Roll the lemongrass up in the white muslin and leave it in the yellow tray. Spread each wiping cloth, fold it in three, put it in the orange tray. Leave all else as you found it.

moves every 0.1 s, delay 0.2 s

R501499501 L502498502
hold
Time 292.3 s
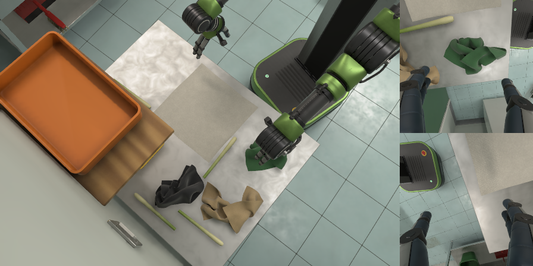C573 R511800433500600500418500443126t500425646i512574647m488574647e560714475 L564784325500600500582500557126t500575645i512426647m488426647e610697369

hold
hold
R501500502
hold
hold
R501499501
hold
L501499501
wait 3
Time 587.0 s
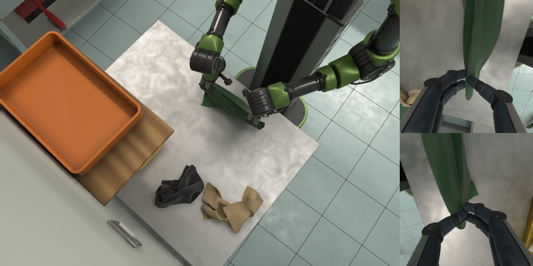C573 R508803390489599487435483426000t500493645i512504646m488505647e533728463 L550803356489599487565517574000t500509645i512494646m488494647e625728377

R501495501 L501495501t500515501i500483501m500484500
R500494500499501500500 L501495500500499501500t500515502i500485502m500485501
R499491498497504501500 L503493497501494503500t500507501i500493501m500493501
R497488496495507501500 L505491492502487506500t500502500i500498500
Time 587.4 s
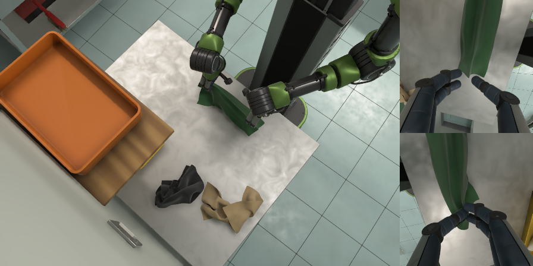C573 R508801390489598487435483426000t500493645i512504646m488505647e533728464 L550801356488599487565517574026t500522645i512479646m488479646e625728378

R496485494494509502500 L507490489503482508500
R495483493493510502500 L507490488503480509500
R496483493493511502500 L507490489504480509500
R496483493493511502500 L507490489504480509500
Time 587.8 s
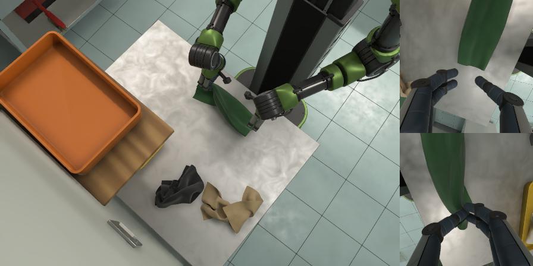C573 R506797388485597482429477434000t500493645i512504646m488505647e535727466 L551798353483598488549519585031t500524645i512477646m488477647e629727382

R496484493493511502500 L506491489503480509500
R496483493493511502500 L506492489503480509500
R496483493493511502500 L505493489503480509500
R497483493493510502500 L505494489504481509500
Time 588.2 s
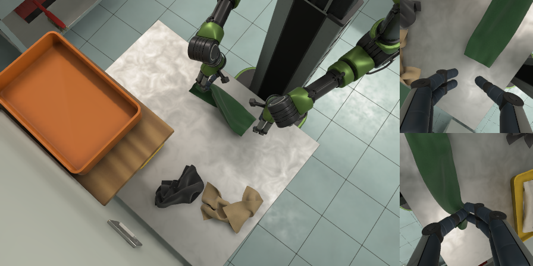C573 R505791385480595476421470446000t500494645i512504646m488505647e536726468 L553795349475596488525519595031t500524645i512477646m488477647e632725388

R497484493493511501500 L504495489506481507500
R497484492494511500500 L503495489509481504500
R496484492495512498500 L502496489511481503500
R496483491496512497500 L502496488512482502500
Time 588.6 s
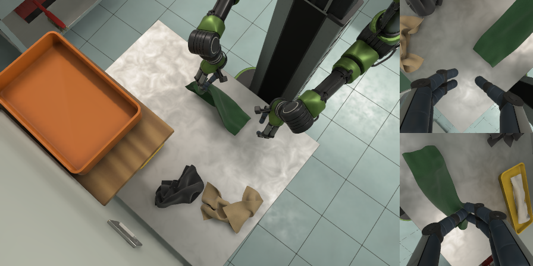C573 R503785383476593472415465459000t500494645i512504646m488505647e537726470 L554793345470595488500513599031t500524645i512477646m488477647e631724394

R497483491496512496500 L502497488512482502500
R498483491496511496500 L502497488512482501500
R498484491496511497500 L501497488512482501500
R498484491496512497500 L501496488512482501500
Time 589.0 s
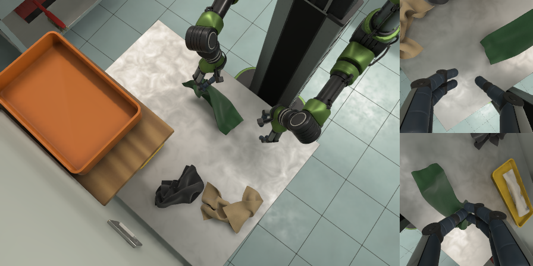C573 R502779380475592471409467474000t500494645i512504646m488505646e538726469 L555792341470595496478498598031t500524645i512477646m488477647e626725395

R499484491496512497500 L501497489512481502500
R499484491496512496500 L501497489512481502500
R499483491496512496500 L501497489512481502500
R499483491496512496500 L501497489512482502500
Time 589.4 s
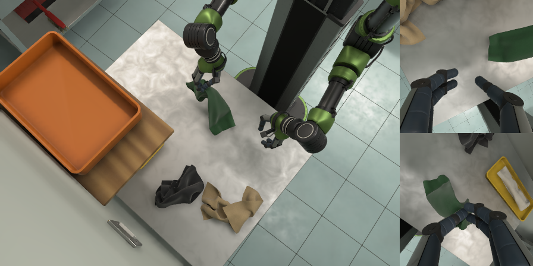C573 R501774376475592470405470488000t500494644i512504646m488505646e537726467 L555791337469595503457483589031t500524645i512477646m488477647e621726394

R500483491496512497500 L500498489512482502500
R500484491496512497500 L500498489512482501500
R500484491496512497500 L500499490512482501500
R500484491496511497500 L500499491512482502500
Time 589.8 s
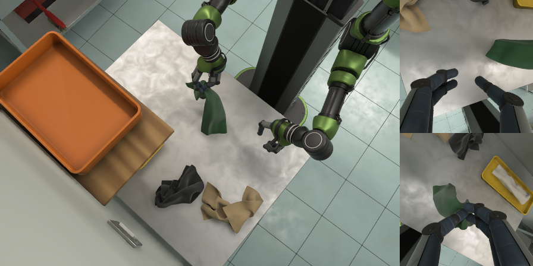C573 R501768373474592470404474504000t500494644i512504646m488505646e537727466 L555790333466593510440470574031t500524645i512477646m488477647e618727393

R500484492496511497500 L500499491512482502500
R500485492496512496500 L499499491512482502500
R500484493497512496500 L499499492514483501500
R501484493498512496500 L499500492515484500500
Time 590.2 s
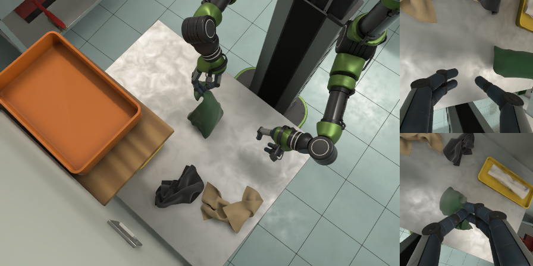C573 R501763370473591469404478518000t500494644i512504646m488505646e536727465 L554790330461591516427459554031t500524645i512477646m488477647e615727392

R501484493499512495500 L499500492516485499500
R501485492499512495500 L499500492517486499500
R500485492499512495500 L499500492518487499500
R501485493499512495500 L499500493518487499500
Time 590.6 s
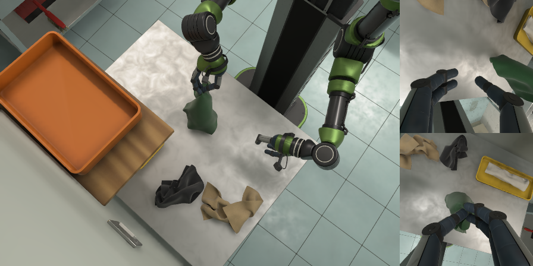C573 R501757367474592472407484532000t500494644i512504646m488505646e535728463 L554790327458587525418452531031t500524645i512477646m488477647e613728388

R501484493499512495500 L499500493518487498500
R501484493500511495500 L499500493517487498500
R501485493500511495500 L499500493517487499500
R501485493500512495500 L499500493518487499500
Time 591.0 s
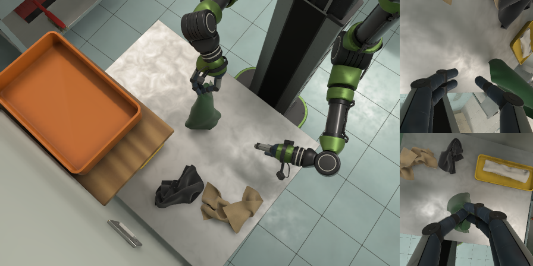C573 R501752364476594475412490545000t500494644i512504646m488505646e533728460 L553790325455581537414449507031t500524645i512477646m488477647e612729384

R502485494499512495500 L499501494518487499500
R502485494499512495500 L499501494518487499500
R502485494499512495500 L498501494517487499500
R501485494499512495500 L498501495517488498500
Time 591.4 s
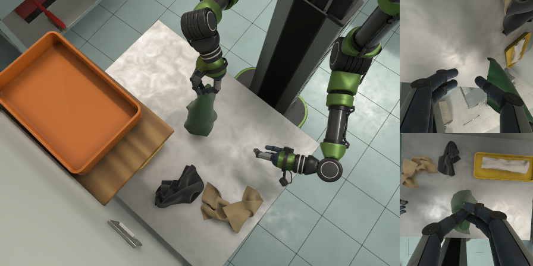C573 R501747362478595477418495558000t500494644i512504647m488505646e531729456 L553790322449573546414451482031t500524645i512477646m488477647e610729380

R502486494500512495500 L498501494517487498500
R502486494500512495500 L499501495518487499500
R502486494499512495500 L499501496518487499500
R502486495499511495500 L498501496517488499500
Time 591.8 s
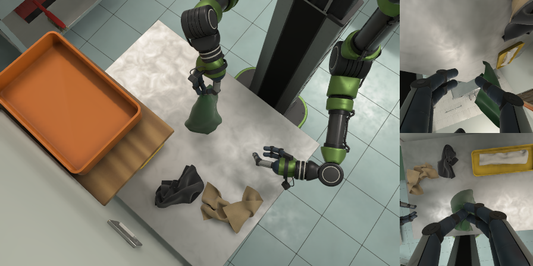C573 R502743359481596480427500569000t500494644i512504647m488505646e529729452 L552790320443563553418460460031t500524645i512477646m488477647e610730377

R502488496499509496500 L498501497514490499500
R502491498500507497500 L499501498510492499500
hold
hold
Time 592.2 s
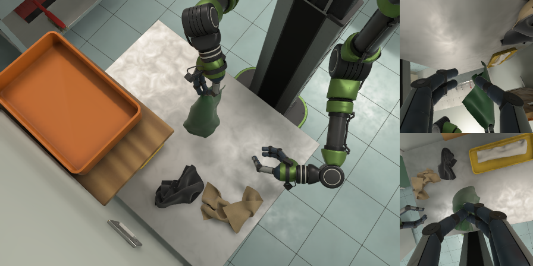C573 R502739357484597481436504577000t500494644i512504647m488505646e528730450 L551791319437554556424469443031t500524645i512477646m488477647e610730375

hold
L500499501500500500500
hold
hold
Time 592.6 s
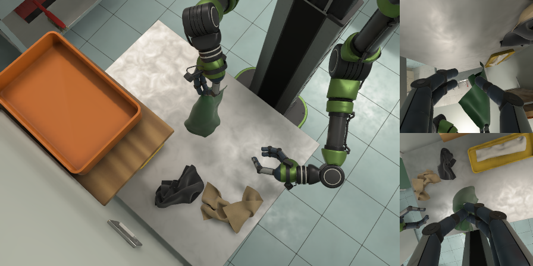C573 R502738357484597482437504578000t500494644i512504647m488505646e528730449 L551791319436553556425471441031t500524645i512477646m488477647e610730376

hold
hold
hold
hold
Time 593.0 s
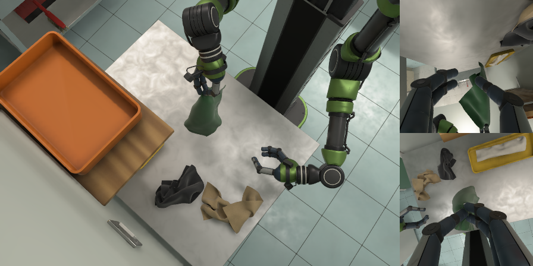C573 R502738357484597482437504578000t500494644i512504647m488505646e528730449 L551791318436553556425471441031t500524645i512477646m488477647e610730375

hold
hold
hold
hold
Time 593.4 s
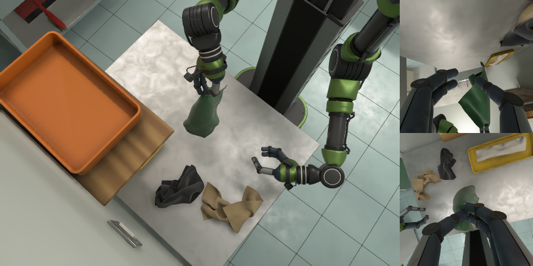C573 R502738357484597482437504578000t500494644i512504647m488505646e528730449 L551791319436553556425471441031t500524645i512477646m488477647e610730375

hold
hold
hold
hold
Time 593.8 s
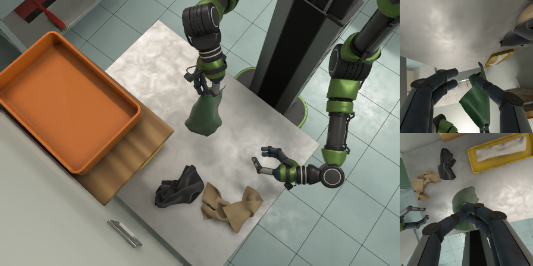C573 R502738357484597482437504578000t500494644i512504647m488505646e528730449 L551791318436553556425471441031t500524645i512477646m488477647e610730375

hold
hold
hold
hold
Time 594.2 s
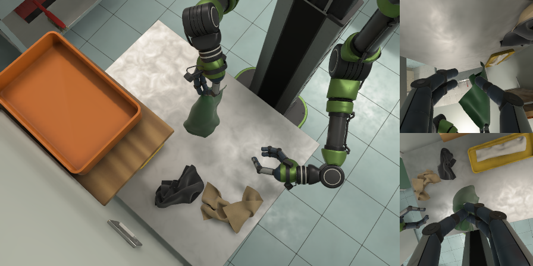C573 R502738357484597482437504578000t500494644i512504647m488505646e528730449 L551791319436553556425471441031t500524645i512477646m488477647e610730375

hold
hold
hold
hold
